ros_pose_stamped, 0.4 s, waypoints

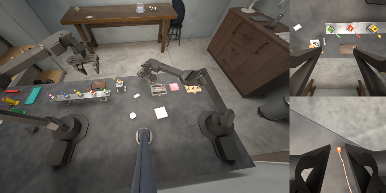R 499 -1 14, 26 24 -94, 60 -80 -4, 30. L 330 301 234, -1 -3 -100, -2 100 -3, 66. Camera -92 -2 653, 51 -1 -86, -2 -100 0
right_pose: {position: {x: 0.4994, y: -0.0013, z: 0.0144}, orientation: {x: -0.935, y: -0.307, z: -0.162, w: 0.074}}
right_gripper: {position: 0.0302}
left_pose: {position: {x: 0.3305, y: 0.3014, z: 0.2339}, orientation: {x: 0.010, y: -1.000, z: 0.015, w: 0.007}}
left_gripper: {position: 0.0660}

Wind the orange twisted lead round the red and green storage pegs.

right_pose: {position: {x: 0.4980, y: -0.0091, z: 0.0431}, orientation: {x: -0.939, y: -0.298, z: -0.155, w: 0.071}}
left_pose: {position: {x: 0.3305, y: 0.3013, z: 0.2338}, orientation: {x: 0.009, y: -1.000, z: 0.014, w: 0.007}}
